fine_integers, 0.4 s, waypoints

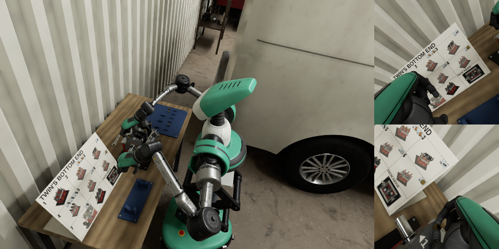R 515 45 175, -1 0 -100, 90 43 -1, 0, tips 16 35 106, 19 57 108, 6 44 65, -10 40 58, -21 40 52. L 381 340 282, 0 1 -100, -100 1 0, 22, tips 15 -21 124, 15 -72 125, 6 -43 74, -10 -40 66, -21 -39 60. Base. Camera 96 935 1112, 9 -77 -63, -96 -23 14
51473,4454,17506,-16764,-26478,23,27,1614,3511,10584,1855,5688,10787,640,4388,6469,-953,4040,5796,-2110,4018,5245,38073,33972,28171,-22066,22335,135,2219,1535,-2074,12378,1530,-7248,12516,623,-4338,7408,-999,-3980,6602,-2127,-3882,5985,0,0,0

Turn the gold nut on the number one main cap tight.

51321,4429,17572,-27102,-16000,68,0,1980,5181,9672,2156,4172,9779,640,4488,6269,-1053,4140,5696,-2068,4038,5214,38049,33961,28193,-22105,22378,100,2285,1546,-2071,12380,1517,-7362,12511,599,-4358,7343,-1005,-3972,6596,-2101,-3879,5987,23,8,1
